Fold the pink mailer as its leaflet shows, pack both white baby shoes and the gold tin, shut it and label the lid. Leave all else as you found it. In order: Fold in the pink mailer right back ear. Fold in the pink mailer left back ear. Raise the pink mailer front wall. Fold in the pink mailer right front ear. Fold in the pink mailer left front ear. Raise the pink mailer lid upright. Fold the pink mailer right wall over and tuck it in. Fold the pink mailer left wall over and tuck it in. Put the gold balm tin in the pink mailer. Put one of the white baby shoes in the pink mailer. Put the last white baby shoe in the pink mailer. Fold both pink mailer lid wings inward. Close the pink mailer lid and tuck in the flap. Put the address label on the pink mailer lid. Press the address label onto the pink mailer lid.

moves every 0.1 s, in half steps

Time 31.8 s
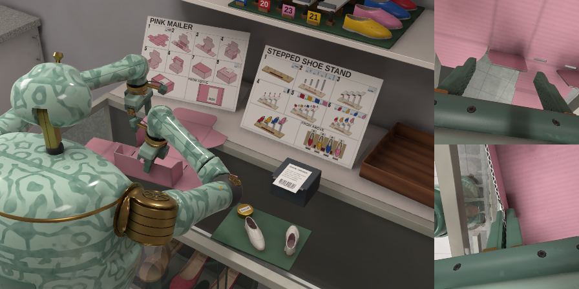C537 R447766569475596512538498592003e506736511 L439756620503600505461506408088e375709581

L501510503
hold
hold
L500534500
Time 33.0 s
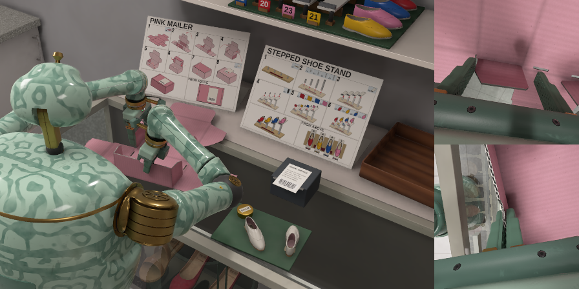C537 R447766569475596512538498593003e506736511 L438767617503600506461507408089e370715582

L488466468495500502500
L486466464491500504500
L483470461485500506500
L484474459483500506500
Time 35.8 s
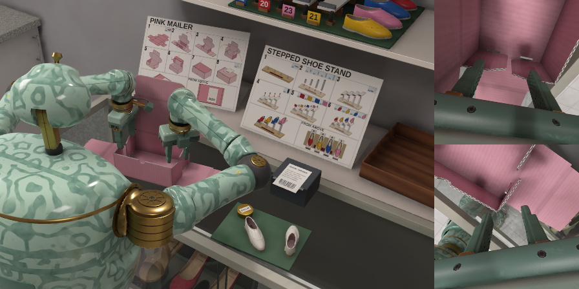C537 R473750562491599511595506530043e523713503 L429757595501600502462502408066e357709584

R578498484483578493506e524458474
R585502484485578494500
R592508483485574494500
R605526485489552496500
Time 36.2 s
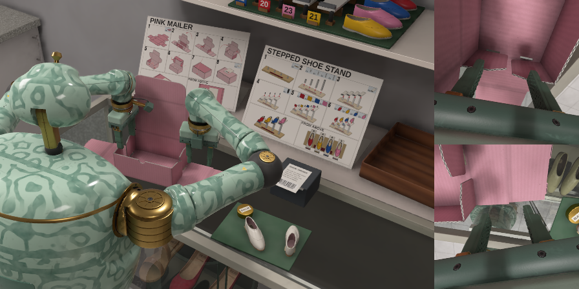C537 R490750558499600502597502474049e529705497 L429757595501600502462502408066e357708584

R616540490493528496500
R622552491496510495500 L502522501
R617552492498502495500
R592542495
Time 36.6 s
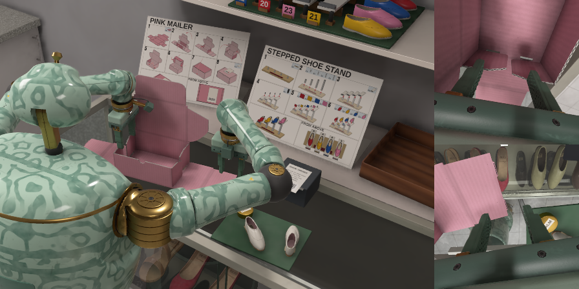C537 R512758556501600499592499462049e534710488 L429757595501600502462502408066e357709584

R563530499499498497500
R531516502
hold
hold
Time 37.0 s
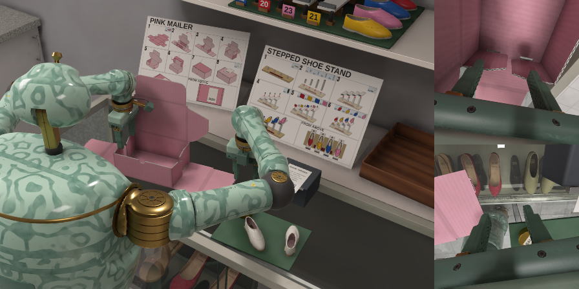C537 R523763556502600498592497462049e534712486 L429757595501600502462502407066e357709584

hold
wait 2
R501502507
hold
hold
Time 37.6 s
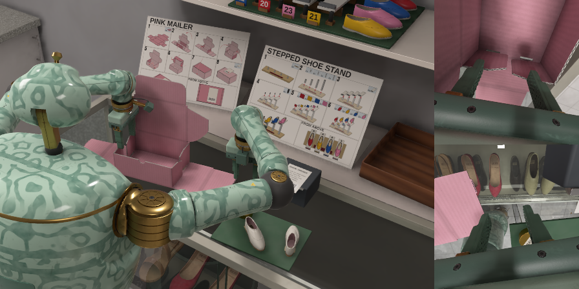C537 R523763556503600499593497462049e534712486 L429757595501600502462502407066e357709584

hold
R498524508
R496546511500498500500
R495558513500496500500e491538508
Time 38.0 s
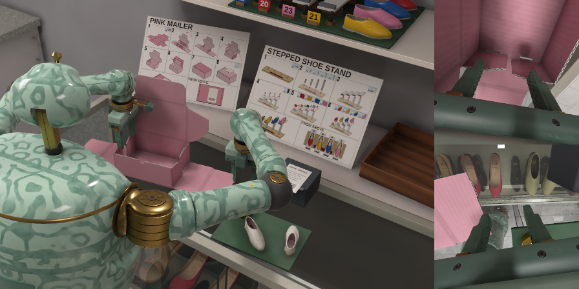C537 R522768557503600498593497463049e533715487 L429757595501600502462502407066e357709584

R497554510
R499544506500498500500
R500528504
R493514505
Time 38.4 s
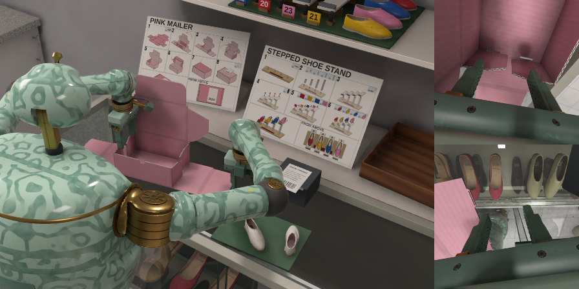C537 R522777558503600499593497464049e532720488 L429757595501600502462502408066e357709584

R487506507
R486506508
R489504508499500502503
R493498505500500504503
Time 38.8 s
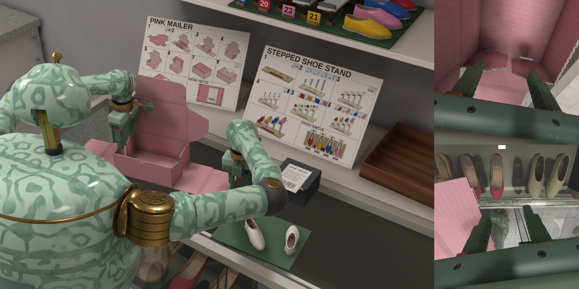C537 R520777559503600499593497464049e532720489 L429757595501600502462502408066e357709584

R493490505503500511500
R482470511513500530500
R471454516520500550500
R456448521525500562500
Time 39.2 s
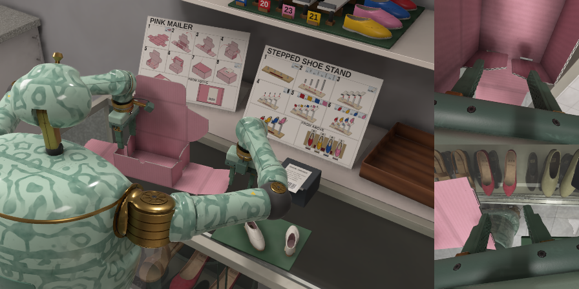C537 R519773559489599504593512464050e534720484 L429757595501600502462502408066e357709584

R444452526525500562530
R436454528522500558500 L497522501496502500500
R432456531519500552517
R432456531517500544500
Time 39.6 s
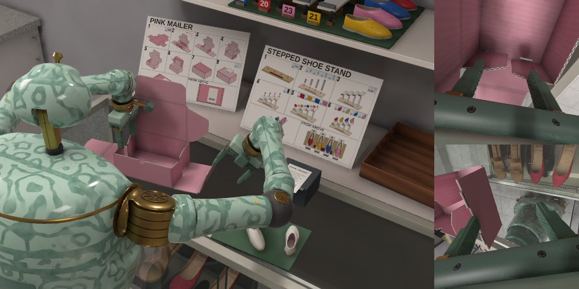C537 R507761564446582520576558471085e534723481 L429757595502600502461502408066e357709584

R430466530513500537500
R429480529512500532500
R428492530511502529500
R428502530510502524500
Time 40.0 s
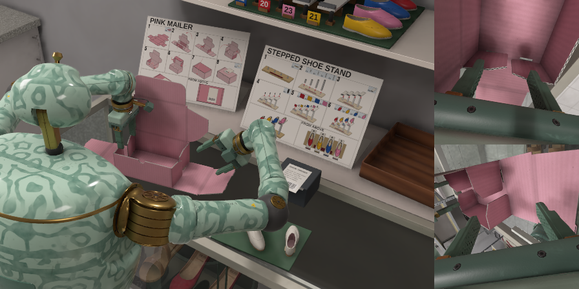C537 R492756570428564527560577477085e532729483 L429757595502600502461502408066e357709584

R430504530508500518497
R434504527504500497497
R437504526498502476497
R441506527495502456500
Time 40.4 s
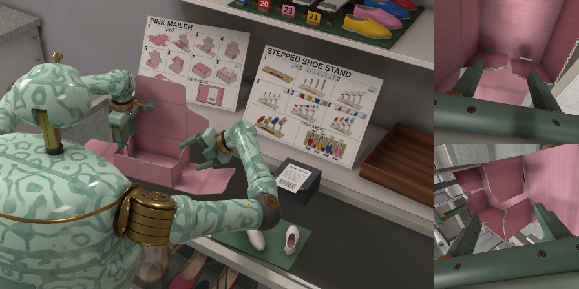C537 R478757575429564529560577478081e528731489 L429757595502600502461502408066e357709584

R449510526496504442495
R456516526497506436500
R464518523497506441500
R480512516497504461500
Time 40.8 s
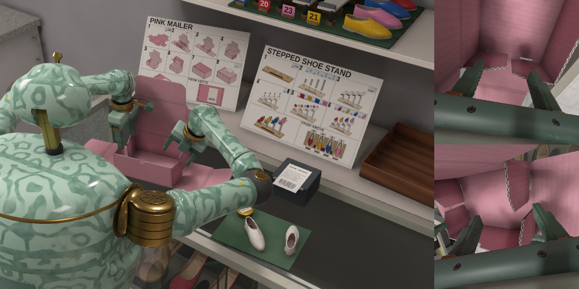C537 R468760580463588529586545474076e523721502 L429757595502600502461502408066e357709584

R495506509499502486500
hold
hold
R499500502
hold
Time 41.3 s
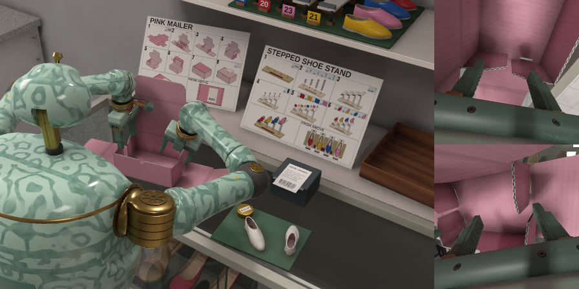C537 R467760581469591529588539473076e521720504 L429757595502600502461502408066e357709584

R521482491488500493470
R559448473468502484500
R593438458462504478474
R617456451471504482500
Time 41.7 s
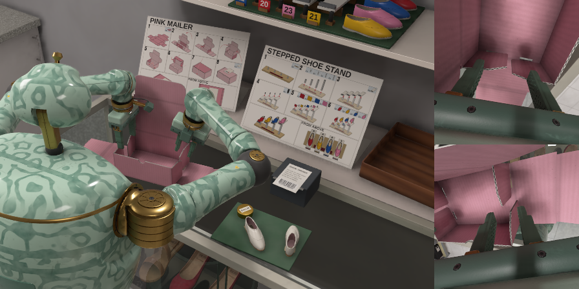C537 R478752575478597513591525467032e523709505 L429757595502600502461502408066e357709584

R625486449482502487491
R629506451489500491500
R625526453495500493497
R617550456497500494500
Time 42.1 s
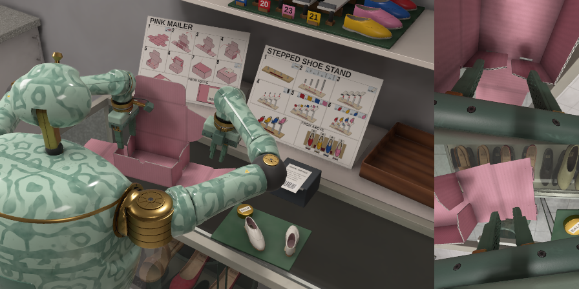C537 R501751566484599506592517464020e531707493 L429757595502600502461502408066e357709584

R591560464
R560552479
R534534489
R514516496
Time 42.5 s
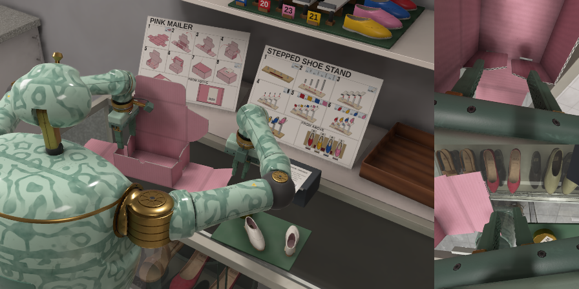C537 R518763559486599505592515464020e535712485 L429757595502600502461502408066e357709584

hold
hold
R493532505499500502500
R486562508501500503500
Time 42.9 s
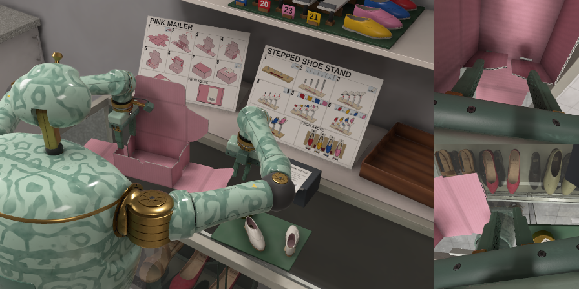C537 R518765559486599505592515464020e535713485 L429757595502600502461502408066e357709584

R486562508
R489534508503500504507
R481490510506500517500
R469452515514500533530
